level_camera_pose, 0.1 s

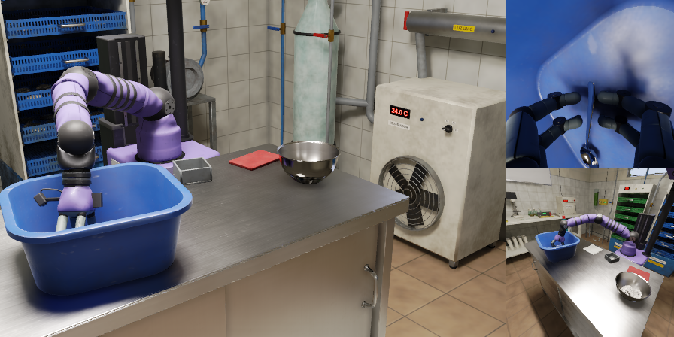R -372 599 1086, 2 93 -37, 2 37 93, 20, tips 18 -18 130, 18 18 130, -18 18 131, -18 -18 130. Camera 619, 0 35 94, 100 1 0
R407650521502593463502537593020t500500500i500500500m500500500r500500500

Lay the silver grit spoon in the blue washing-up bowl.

R407648521502593463502537593023t500498500i500503500m500503500r500497500
